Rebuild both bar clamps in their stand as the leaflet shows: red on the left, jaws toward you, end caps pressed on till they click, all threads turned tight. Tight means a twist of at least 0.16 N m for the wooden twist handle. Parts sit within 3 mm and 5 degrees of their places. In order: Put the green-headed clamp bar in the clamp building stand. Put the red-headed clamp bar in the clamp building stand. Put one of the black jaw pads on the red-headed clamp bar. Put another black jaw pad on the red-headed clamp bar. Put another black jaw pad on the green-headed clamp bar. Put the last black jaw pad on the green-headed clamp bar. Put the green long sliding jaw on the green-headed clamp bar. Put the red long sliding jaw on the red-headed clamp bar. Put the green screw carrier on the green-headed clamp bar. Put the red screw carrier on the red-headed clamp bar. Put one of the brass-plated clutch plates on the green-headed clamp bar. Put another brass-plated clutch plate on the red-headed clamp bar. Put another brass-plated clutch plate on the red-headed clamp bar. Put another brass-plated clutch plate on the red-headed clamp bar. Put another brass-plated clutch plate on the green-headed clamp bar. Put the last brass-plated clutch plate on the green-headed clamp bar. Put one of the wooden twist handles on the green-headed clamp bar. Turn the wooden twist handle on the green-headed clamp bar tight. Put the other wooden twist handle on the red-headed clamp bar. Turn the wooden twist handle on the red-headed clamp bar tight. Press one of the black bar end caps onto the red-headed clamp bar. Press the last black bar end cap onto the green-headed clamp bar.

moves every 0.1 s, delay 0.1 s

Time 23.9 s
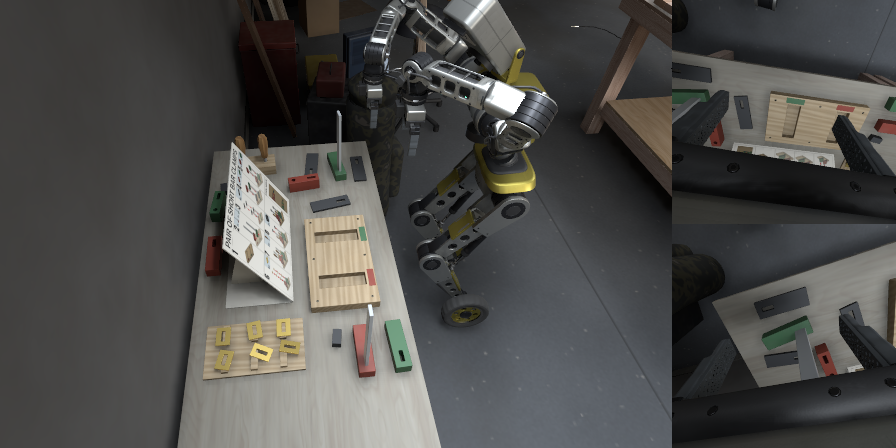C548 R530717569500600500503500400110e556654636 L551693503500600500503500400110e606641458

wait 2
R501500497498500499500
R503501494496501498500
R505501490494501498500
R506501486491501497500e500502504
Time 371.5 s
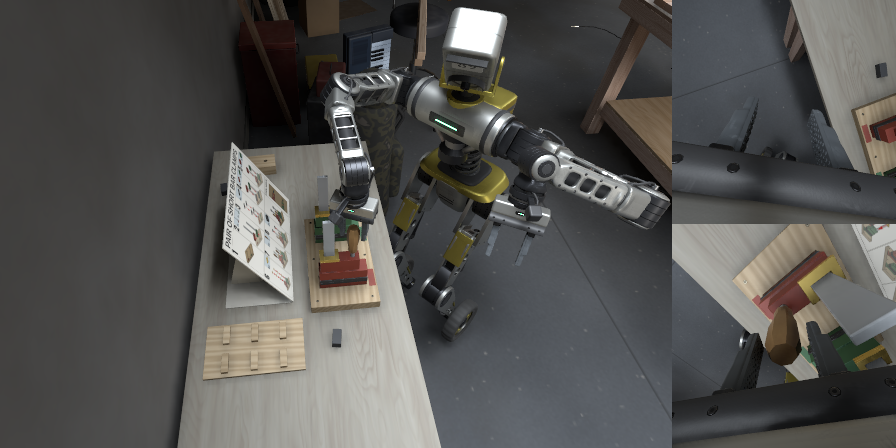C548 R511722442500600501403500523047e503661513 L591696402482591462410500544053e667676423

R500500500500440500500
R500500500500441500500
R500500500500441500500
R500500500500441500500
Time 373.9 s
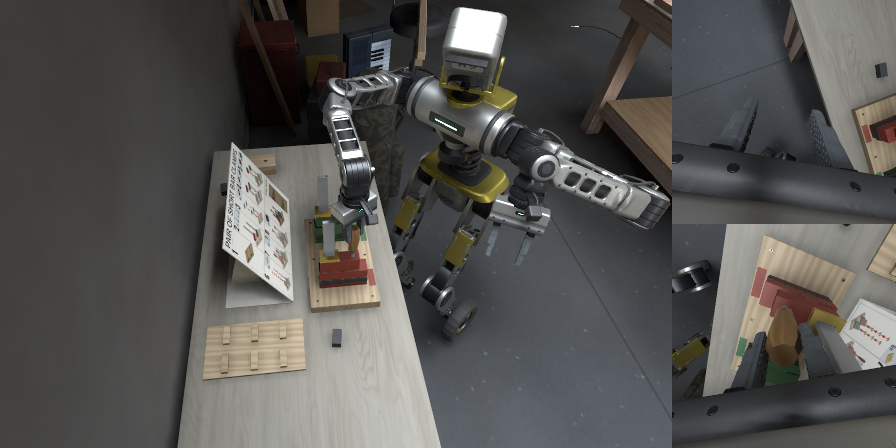C548 R511722442500600500416500446033e502664513 L591696402482591462410500544053e667676423

R500500500500559500500
R500500500501559500500
R500500500501560500500e507490499
R500500501500560500500
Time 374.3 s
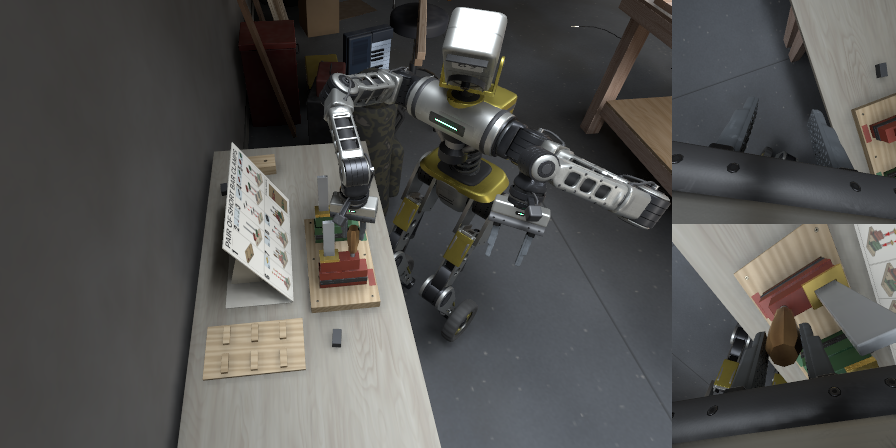C548 R511722442500600500405500532033e503661513 L591696402482591462410500544053e667676423

R500500501500559500500
R500500500501559500500
R500500500501560500500
R500500500500560500500
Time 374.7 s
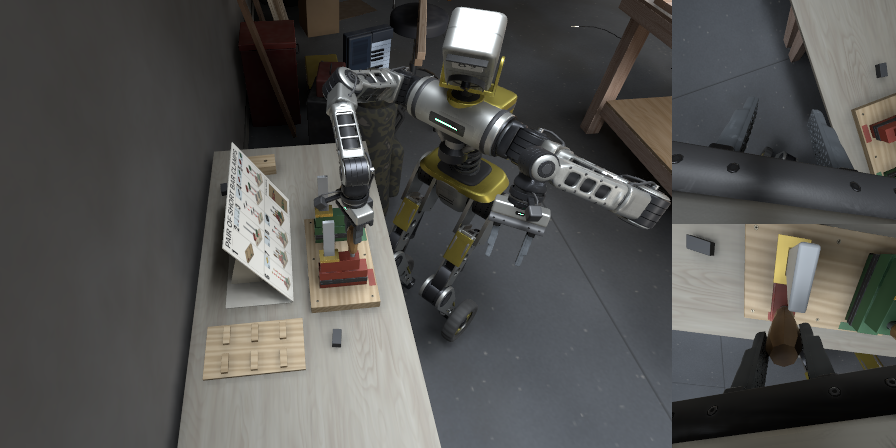C548 R511722442500600500465500594033e506657513 L591696402482591462410500544053e667676423

R500500501500559500500
R500500500500559500500e510490498
R500500500500559500500
R500500500500557499500
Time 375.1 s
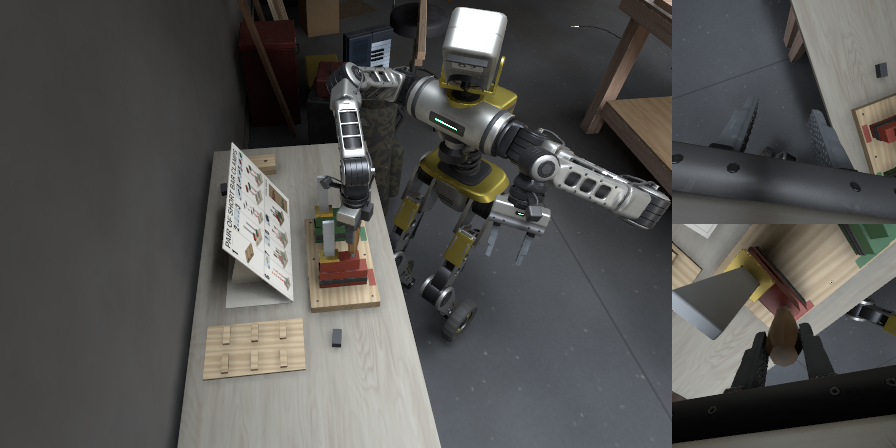C548 R511723442500600499551501586033e509653513 L591696402482591462410500544053e667676423

R500500500500545500500
R500500500500534500500
R500500500500528500500
R501501500500526500500e515491497
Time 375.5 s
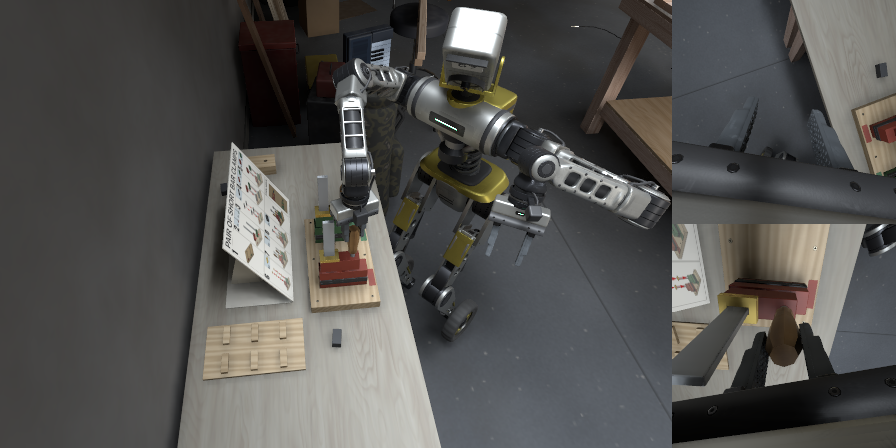C548 R511723442500600499594500534033e512650512 L591696402482591462410500544053e667676423

R500500500500518500500e518489496
R500500500500508500500
hold
hold
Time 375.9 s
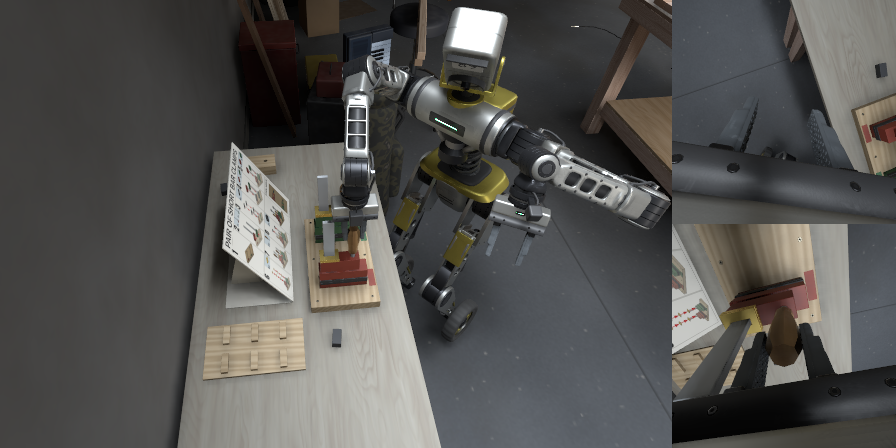C548 R511723442500600500600500508033e517647511 L591696402482591462410500544053e667676423

R500500500500499500514
hold
hold
hold
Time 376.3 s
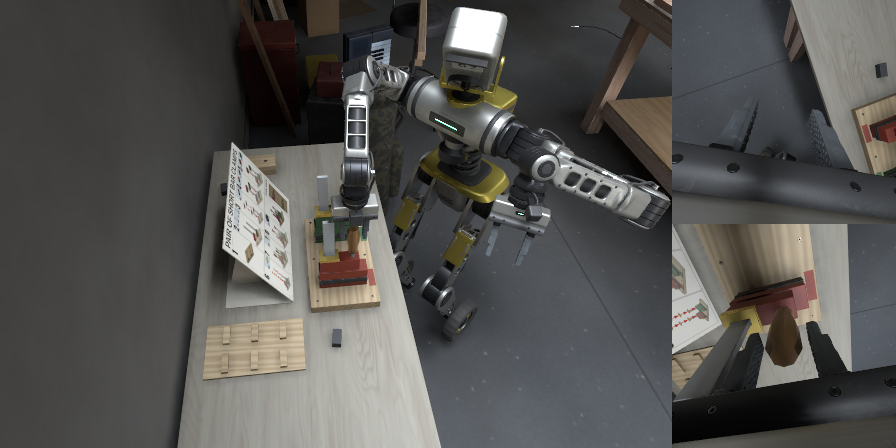C548 R511723442500600500600500509047e517647511 L591696402482591462410500544053e667676423

R500500500500491500500
R500500500500468500500e487508503
R500500500500449500500
R499500500500442500500e481515504
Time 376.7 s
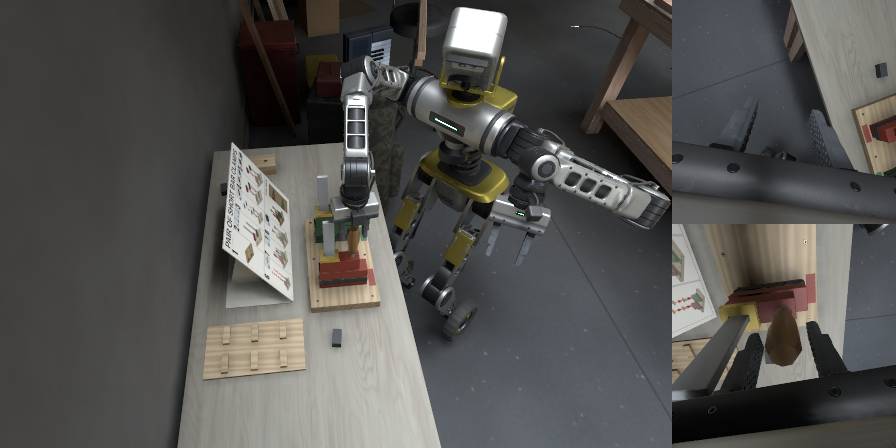C548 R512723442500600500596500529047e515648512 L591696402482591462410500544053e667676423

R500500500500441500500
R500500500500441500500
R500500500500441500500
R500500500500441500500
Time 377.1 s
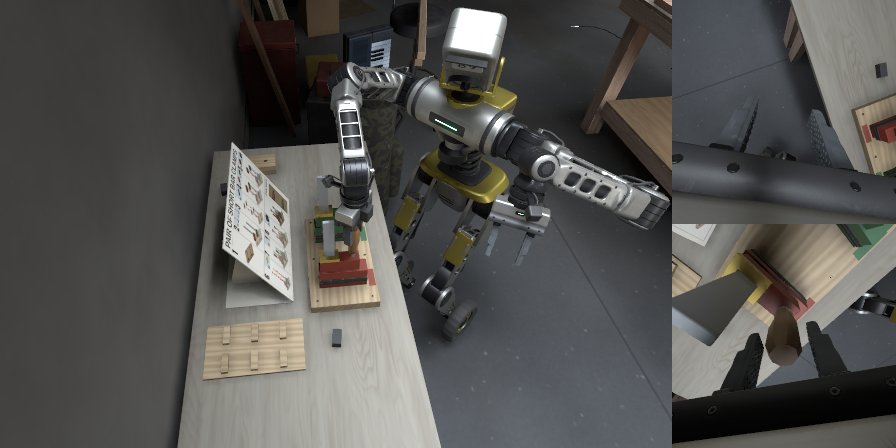C548 R511723442500600500539500592047e508654513 L591696402482591462410500544053e667677423

R500500500500441500500
R500500500500441500500
R500501500500441500500
R500501500500441500500
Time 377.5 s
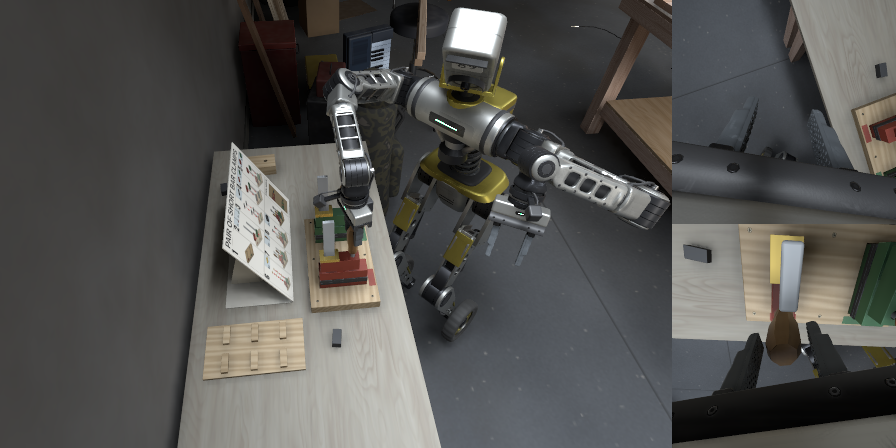C548 R512723442501600500453500588047e505658513 L591696402482591462410500544053e667677423

R500500500500441500500
R500500500500441500500
R500500500500441500500e497504501
R500500500500441500500
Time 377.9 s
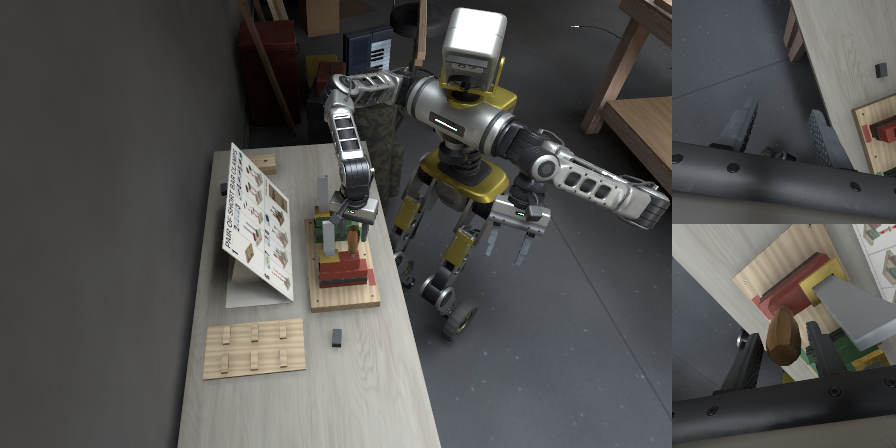C548 R511723442500600501402500520047e503662513 L591696402482591462410500544053e667677423

R500500500500441500500
R500501500500441500500
R500500500500441500500
R500500501500441500500
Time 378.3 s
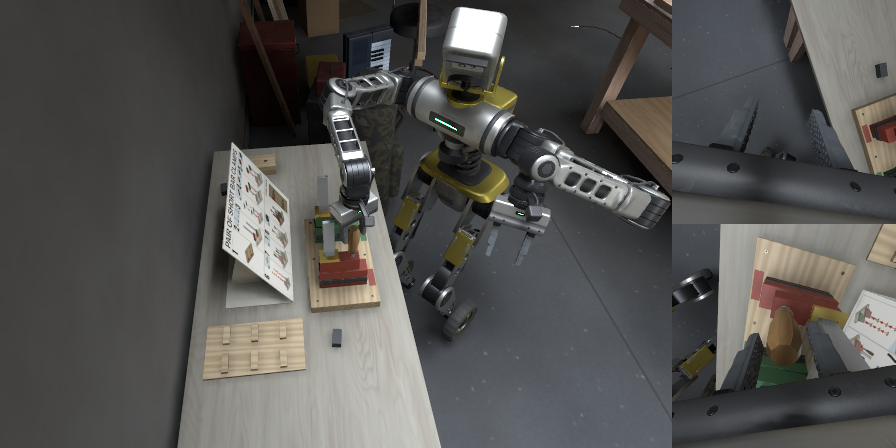C548 R511723442500600501422500437047e502664513 L591696402482591462410500544053e667676423

R500500500500441500500
R500500500500441500500
R500500500500450500500
R500500500500472500500
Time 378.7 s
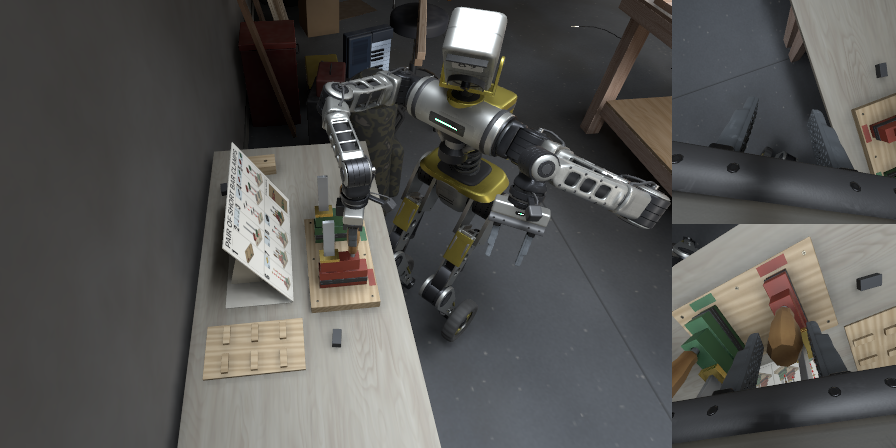C548 R511723442499600500500500400047e500667513 L591696402482591462410500544053e667676423

hold
hold
R500500500500501500460
R500500500500500500460
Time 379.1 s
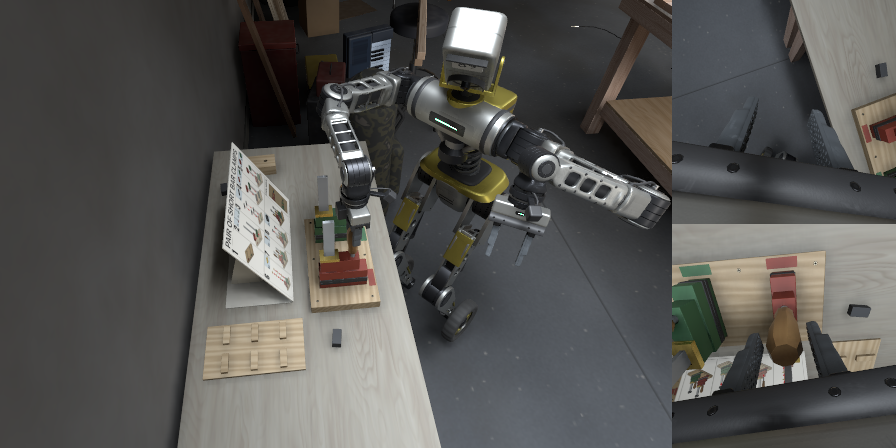C548 R511723442499600500524500403047e500668514 L591696402482591462410500544053e667676423

R500500500500500500462
hold
R500500500500502500500
R500500500500520500500e502495500
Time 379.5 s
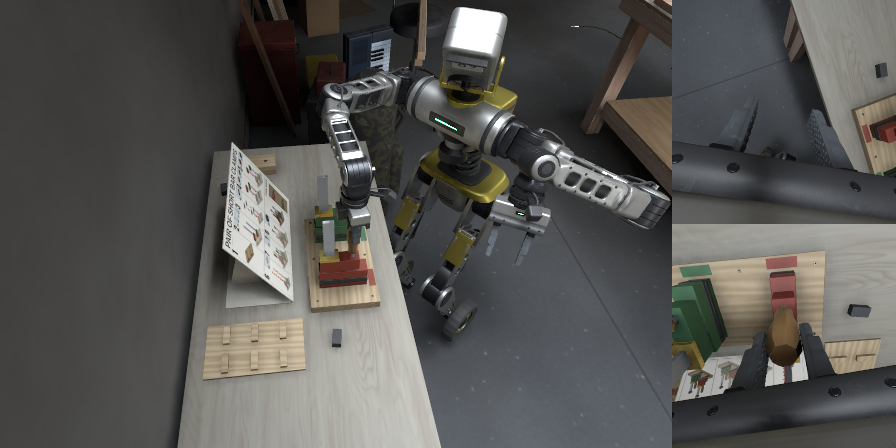C548 R511723442499600500524500403033e500668513 L591696402482591462410500544053e667676423

R500500500500543500500
R500501500500556500500
R500501500500559500500
R500501500500560500500
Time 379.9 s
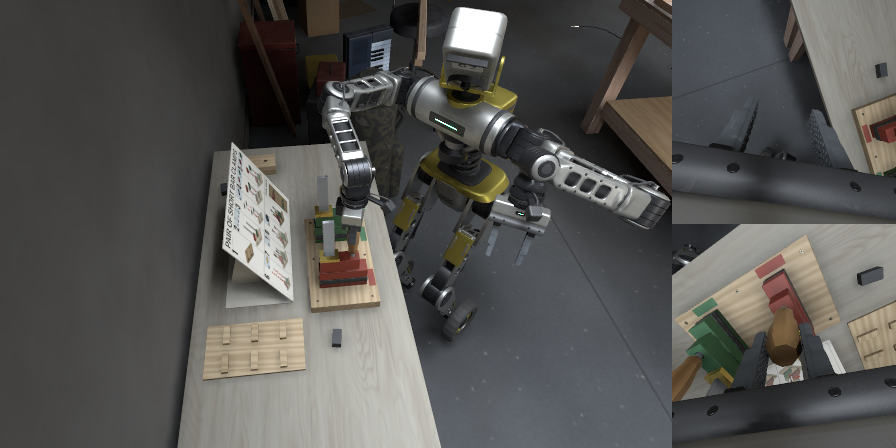C548 R511723442499600500471500404033e501666513 L591696402482591462410500544053e667676423

R500501500500560500500e504492500
R500501500500559500500
R500501500500559500500
R500501500500560500500
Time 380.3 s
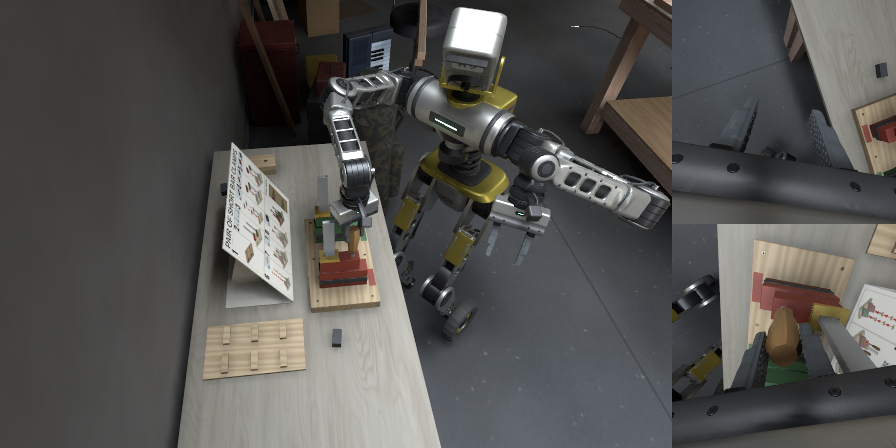C548 R511723442500600501408500462033e502663513 L591696402482591462410500544053e667676423

R500501500500560500500
R500501500500559500500
R500501500500559500500
R500501500500560500500e506490500
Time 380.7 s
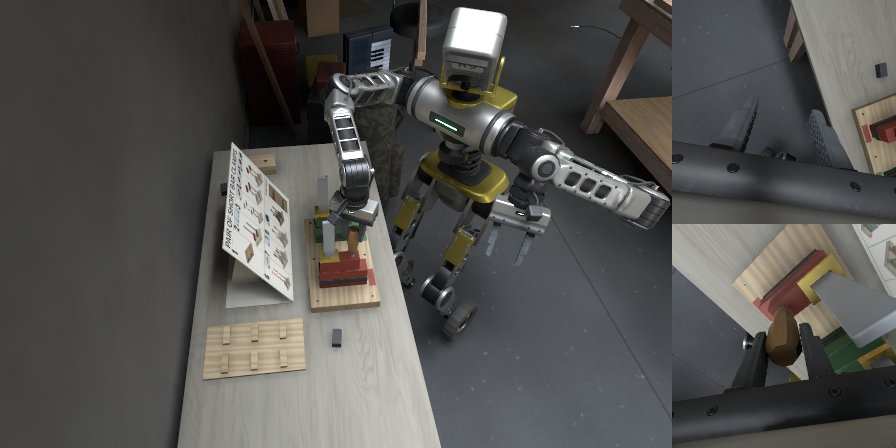C548 R511723442500600500412500548033e503661513 L591696402482591462410500544053e667676423

R500501500500560500500
R500501500500559500500
R500501500500559500500
R500501500500559500500
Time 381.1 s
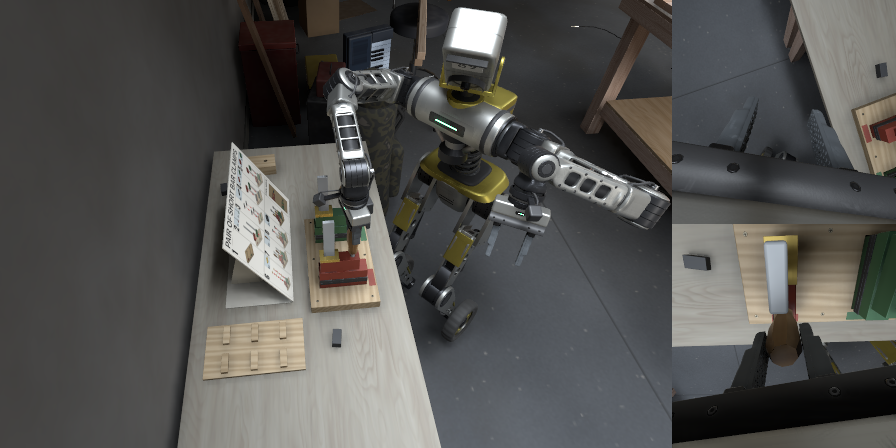C548 R511723442501600500482500598033e506657513 L591696402482591462410500544053e667676423

R500501500500560500500
R500501500500560500500
R500501500500558500500e510490498
R500501500500548500500
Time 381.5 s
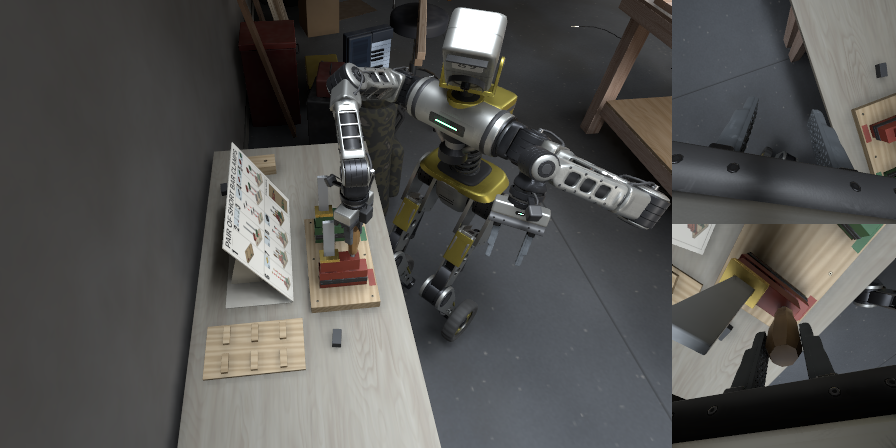C548 R511723442500600499565500576033e508654513 L591696402482591462410500544053e667676423

R500501500500537500500
R500500500500530500500
R501501501501528500500e517489496
R500501501501523500500e526485494
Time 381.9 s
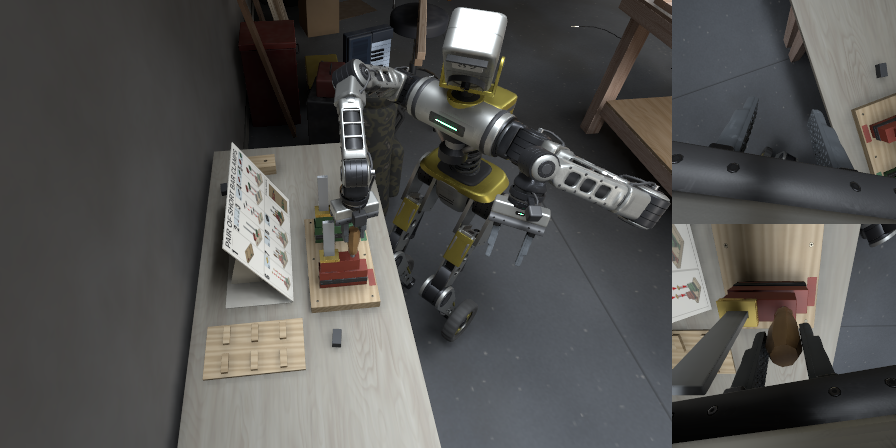C548 R511723442500600499596500527033e512651512 L591696402482591462410500544053e667676423

R500500501500513500500
R500500500500503500500
R500500500500497500500
R500500500500496500500
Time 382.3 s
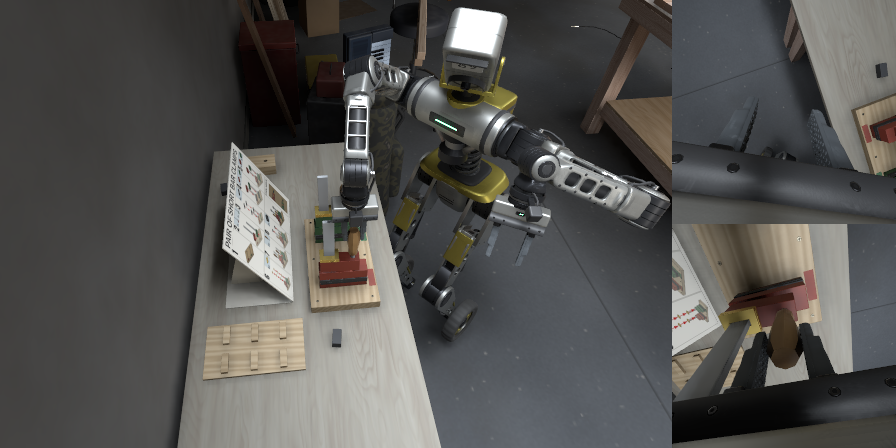C548 R511723442500600499600500508033e518647511 L591696402482591462410500544053e667676423

R500500500500497500500
R500500500500498500500
hold
hold
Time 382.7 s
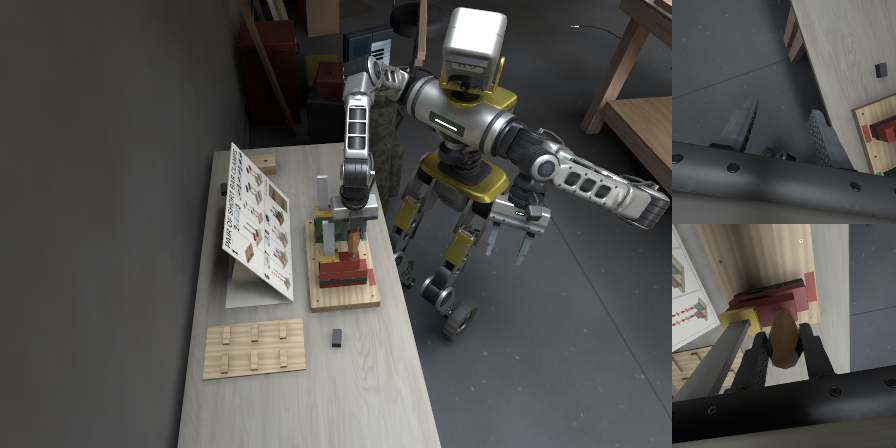C548 R511723442500600500599500511033e518647511 L591696402482591462410500544053e667676423

hold
R500500499
hold
R500501498
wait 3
R500501499499499500516 L500500500500500500491
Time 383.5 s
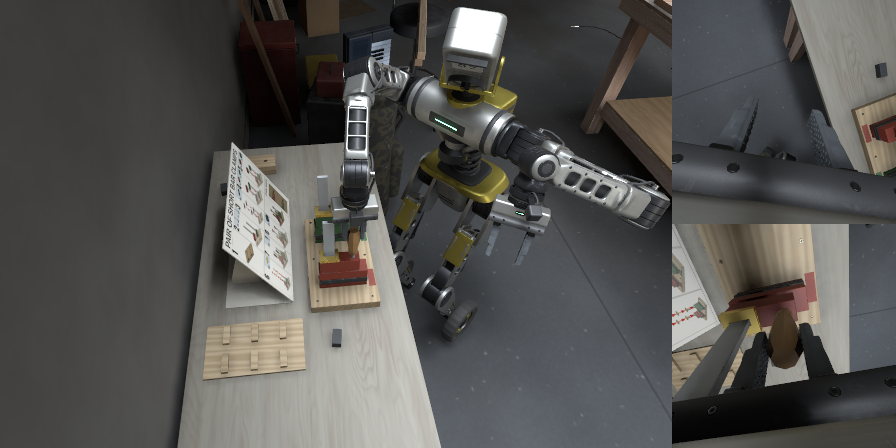C548 R511723442500600500599500511033e518648511 L591696402482591462410500544053e667676423

hold
R500500500
L500500500
R500495500 L496501498
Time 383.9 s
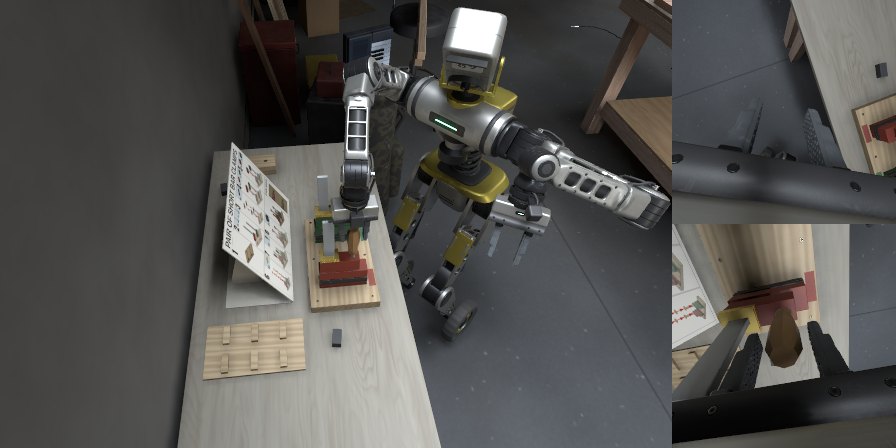C548 R512724442500600500599500512049e518647511 L591696402482591462410500544044e667676423

R500488500e495499503 L488504496500499500500
R500477500e495497505 L477508492501497500500
R499469501 L466515489501495499500
R495465508500496501500 L459521486502494499500
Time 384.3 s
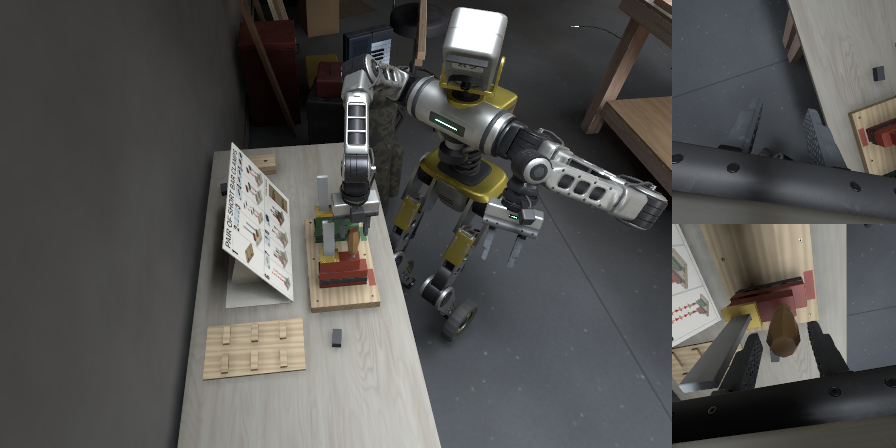C548 R512718442500600499599500512049e516646512 L586698400482591462409500542044e662675421

R489468521499490502500 L456525485502493500500
R482475534499483504500 L456527486502491500500
R478482542499478505500 L456528486502490499500
R477487546500474506500 L457531486503490499500e453498493
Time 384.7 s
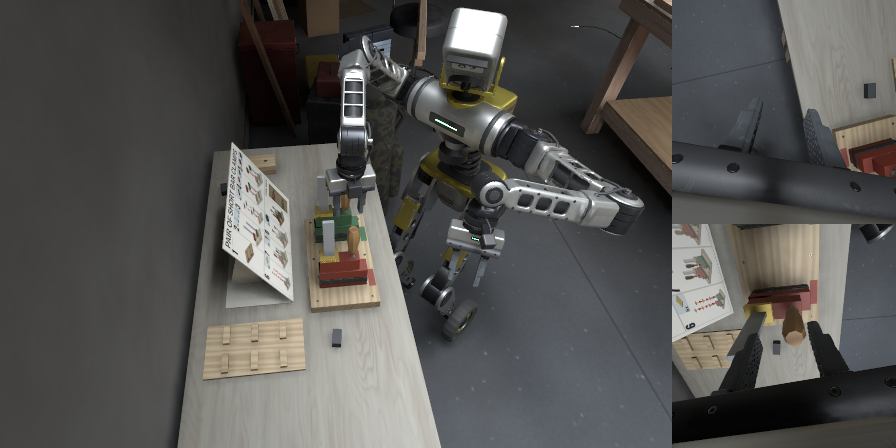C548 R507705450496600498596504526049e514638522 L568708394488592464405500532044e645672414

R476491546500472507500 L458533486503489500500e454501496
R476493546501470508500e474496550 L460534487503489500500e454508498
R476494545502469508500e467508551 L461536488503489500500
R476495543503469509500e468515550 L462538488503489500500
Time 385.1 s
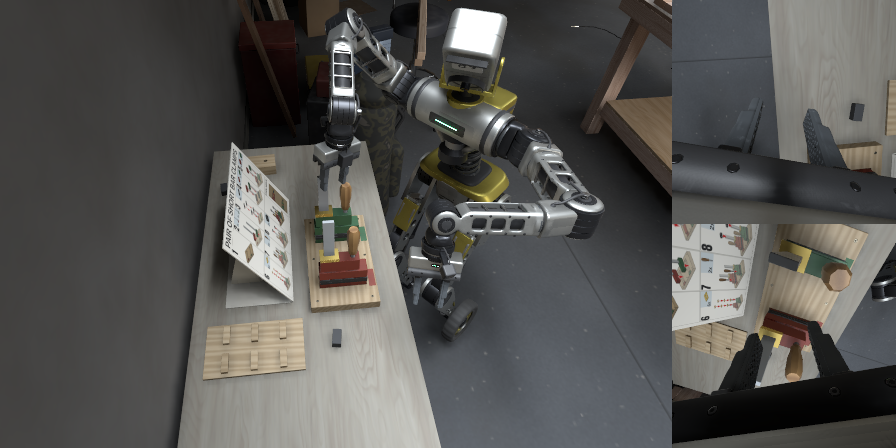C548 R497700470488599494577513563049e505631544 L550722388495594467401501516044e624673412

R477497542503469509500e474517549 L465540488502489500500
R477497542504469510500e481516548 L468542489502490501500
R477497543505469510500e483522548 L470545491502491501500
R477497544506470510500e487525549 L475546492502492501500
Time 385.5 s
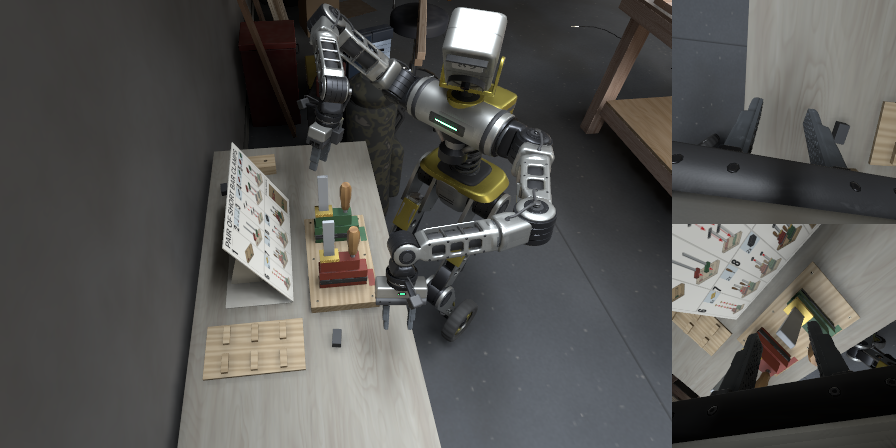C548 R487699489478597489537518591049e494638566 L534739383501596471400501500044e604681415

R476498545506471510500e490530550 L481546494502493501500
R476498546506472511500e492535549 L488539496501495501500
R475498547507473510500e497537548 L494529498500497501500
R476499545507477509500 L498517499
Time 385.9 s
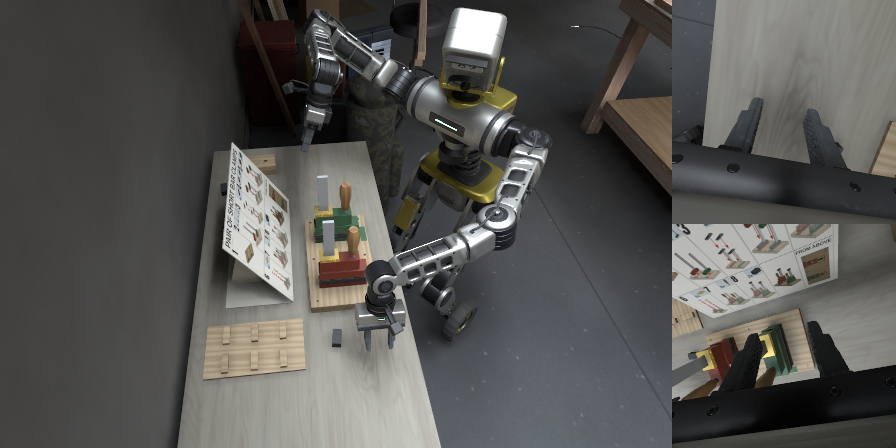C548 R477697508468594485492513599049e489652588 L526758381503597474401500489044e590692422

R478499542506481508500 L500508499
R482500535505486506500 L500502499500500500500
R487500526503492504500
R492500515502496502500
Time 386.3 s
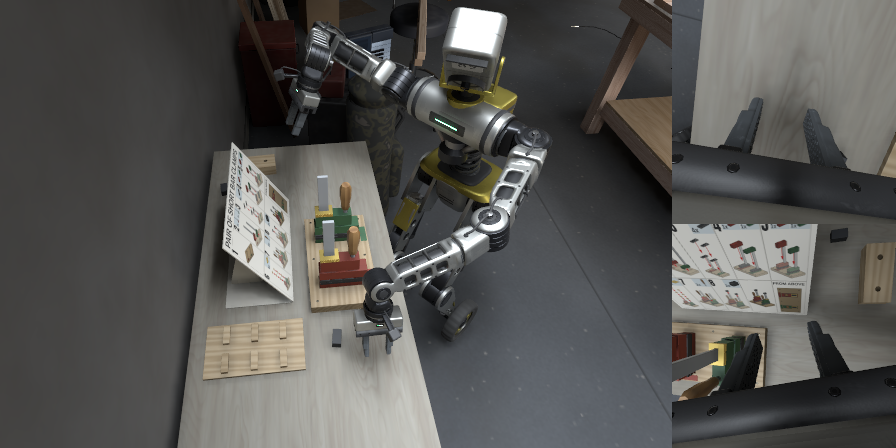C548 R468697527462591482462502593049e491667605 L526763381503597474401500488044e589695423

hold
hold
R500500500
hold
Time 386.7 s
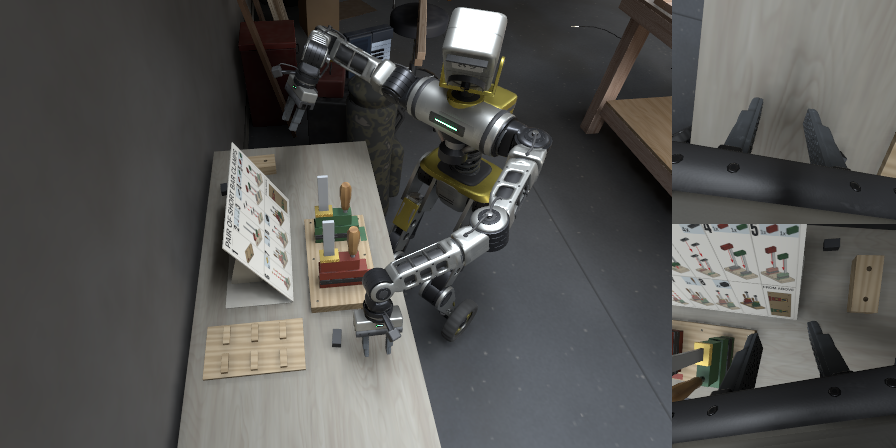C548 R466697530461591482459500591049e492671608 L525763381503597474401500488044e589695423

B500500495
B500500481
B500500463
R500500501 L498499501 B500500451
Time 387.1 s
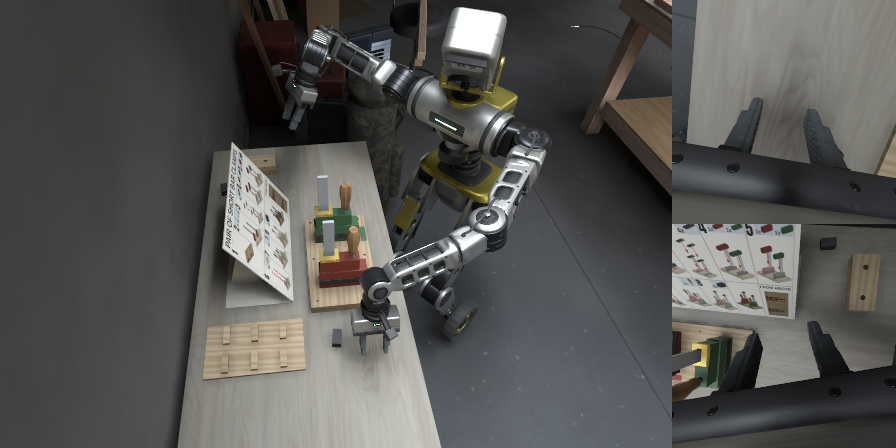C548 R466697533461591484461500592049e493671610 L522763382502597474400500490044e586695423

R500500501 B500500450
L500500501 B500500460
B500500477
L501500499
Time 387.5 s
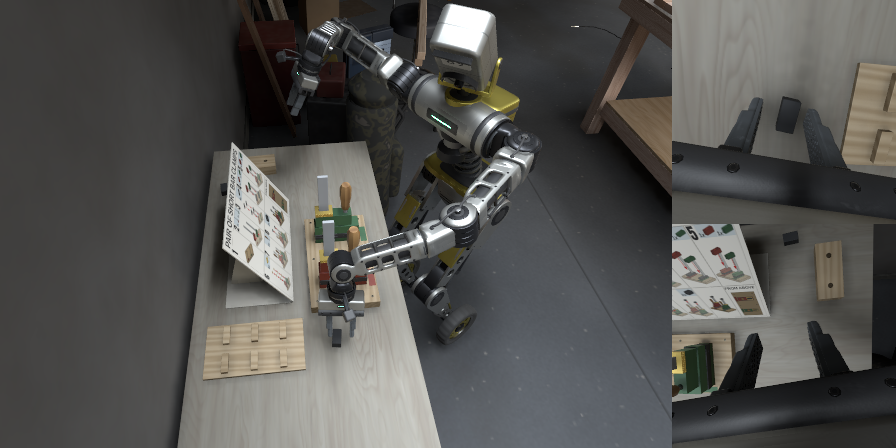C548 R467697552459591489474500597049e505671624 L501763395499597474400500504044e570695426

R500500499 L501500498
R500500499
hold
hold
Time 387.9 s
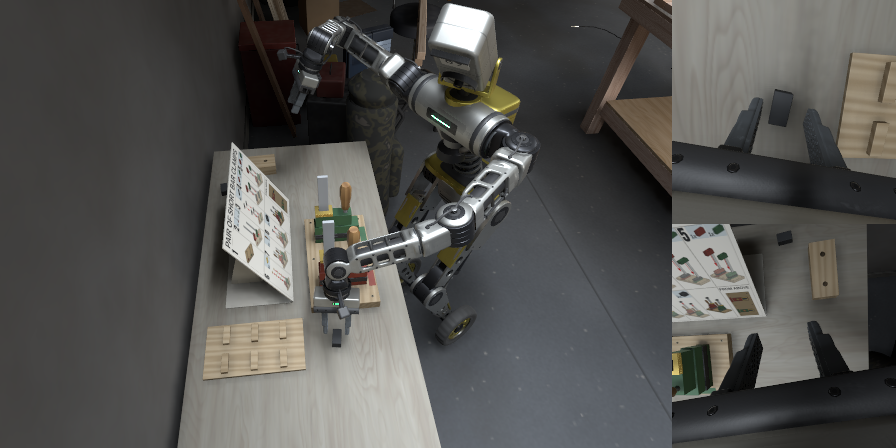C548 R467697553459591490475500597049e506671625 L500763395499597474400500506044e569694426

L501508501
L501517502
L501524502
L501525501
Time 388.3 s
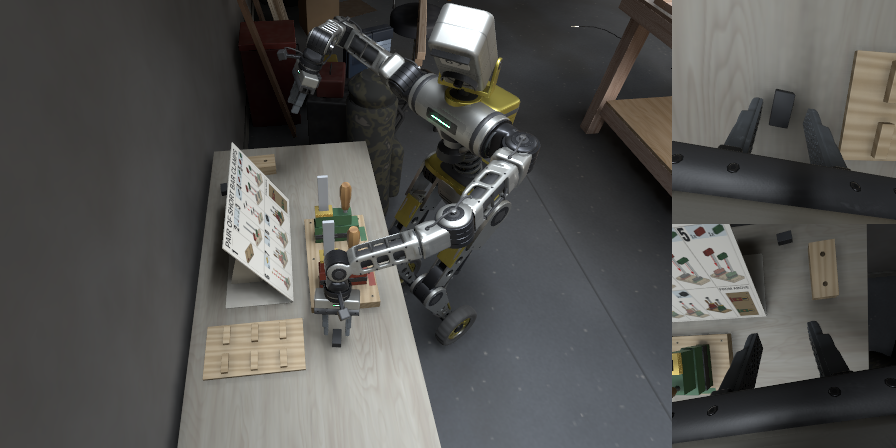C548 R467697553459591490475500597049e506671625 L500766396498597474400500506044e569696427

L500520500
L500514500
L500507500
hold
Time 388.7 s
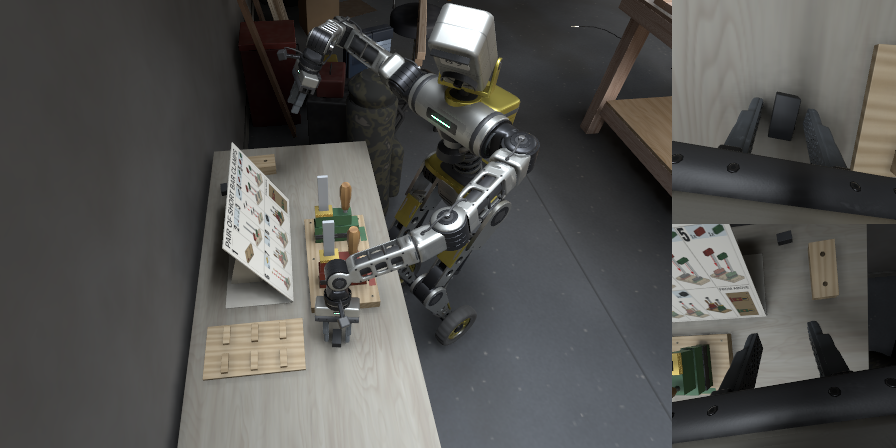C548 R467697553459591490475500597049e506671625 L500775396499597474400500506044e568701429

hold
L500499501500500500460
L500499500500500500460
L500500500500500500474
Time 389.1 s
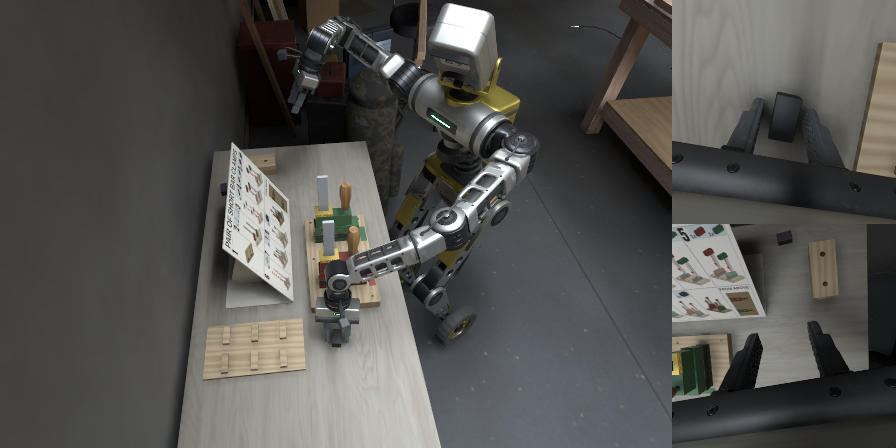C548 R467697553459591490475500597049e506671625 L501775396499597474400500506026e568701429

hold
L499499500
L500491500
L500482500500502500500
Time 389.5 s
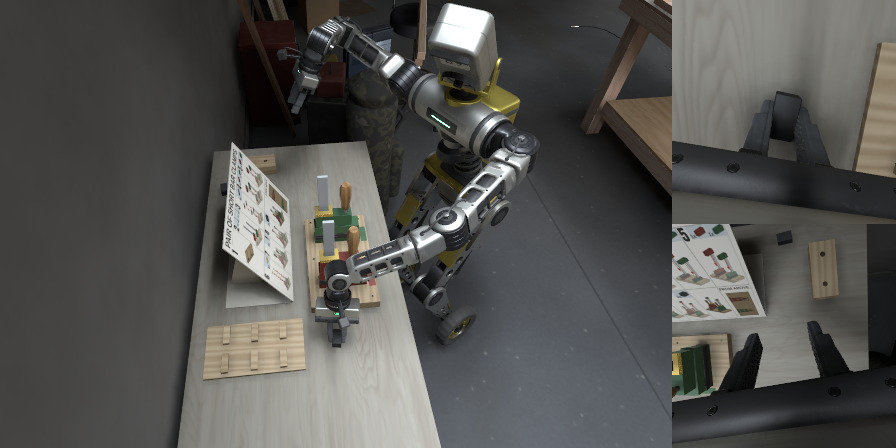C548 R467697553459591490475500597049e506671625 L500775396499597474400500506023e568701429

L500470501500508500500
L499460504500514500500
L500453508500519500500
L500451511501524500500
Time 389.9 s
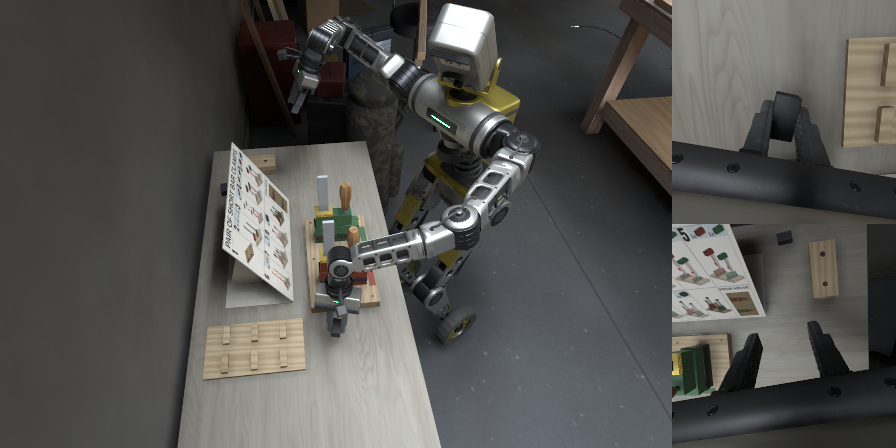C548 R467697553459591490475500597049e506671625 L500760397494596474402500521023e572694424

L500451514501528499500
L499452517500530499500
L499454520500531500500
L500455522500532500500
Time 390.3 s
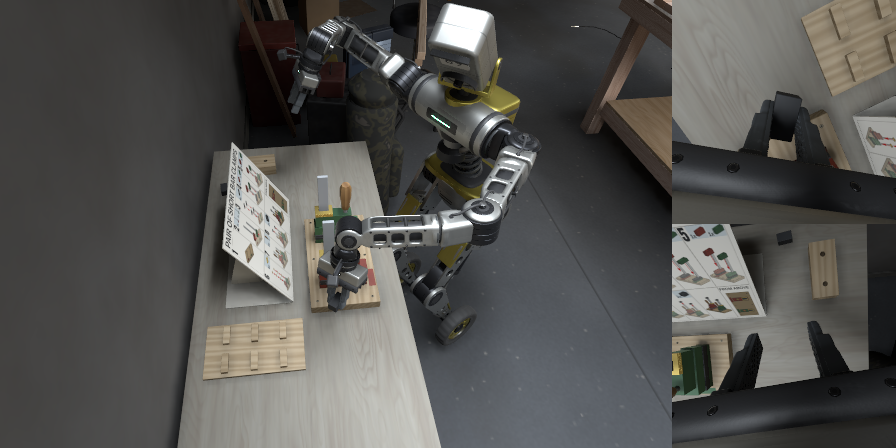C548 R467697553459591490475500597049e506671625 L500739404485597479419500559023e579683418

L501456524500532500500
L501457527501531500500
L501458529501529499500
L501459531500527499500
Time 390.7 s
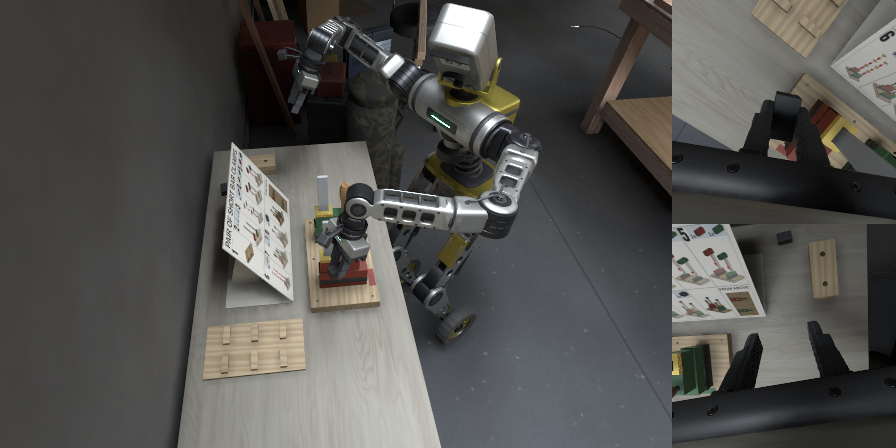C548 R467697553459591490475500597049e506671625 L500720415477597489455500589023e585676416

L502462531500523500500
L502468529500518500500
L501478523500512500500
L501487517500507500500
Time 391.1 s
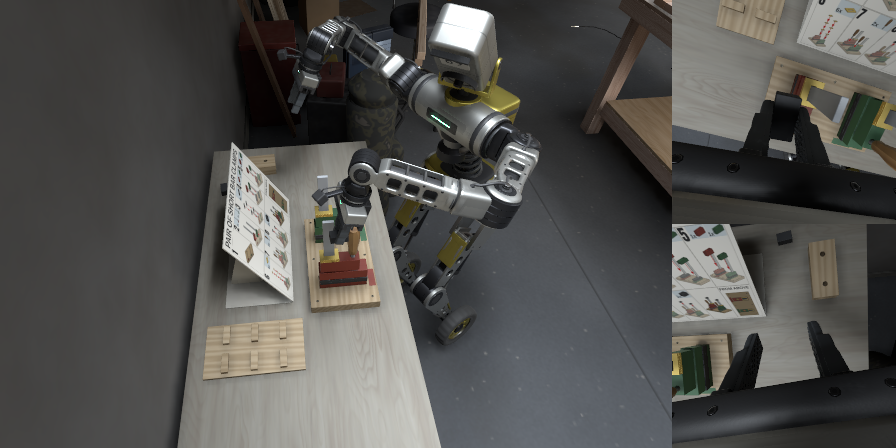C548 R467697553459591490475500597049e506671625 L501705428474597496485500599023e585669417

L501493509
L500498503501501500500
hold
hold
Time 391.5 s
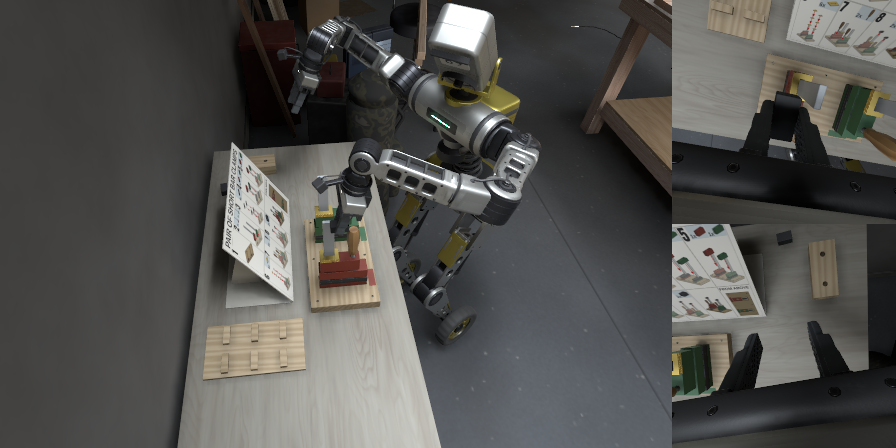C548 R467697553459591490475500597049e506671625 L501702431474597498490500599023e584667418

L496500505
L492500510
L487500516499500500500
L485500518
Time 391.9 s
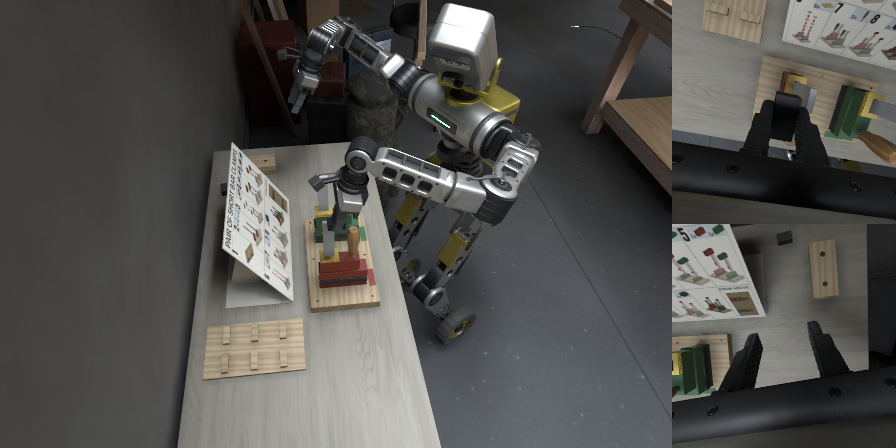C548 R467697553459591490475500597049e506671625 L499702434474597498490500599023e582667419

L488502516
L492505510
L497508504e497499502
L499508501
